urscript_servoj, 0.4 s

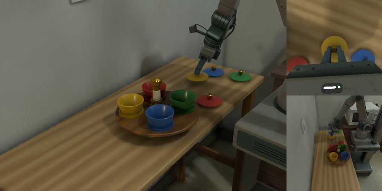R joints -27 21 -38 138 77 26 73, 463 -7 56, 33 17 -93, 47 -88 1, 17. Torso joints 440. Camera -190 932 574, 63 -61 -48, -71 -70 -5
servoj([-0.4628, 0.3661, -0.6703, 2.4015, 1.3411, 0.4556, 1.2720])
rq_move(217)
set_torso([0.440])

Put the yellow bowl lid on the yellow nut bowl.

servoj([-0.7571, 0.2215, -0.7829, 2.3116, 0.8602, 0.4985, 1.8094])
rq_move(255)
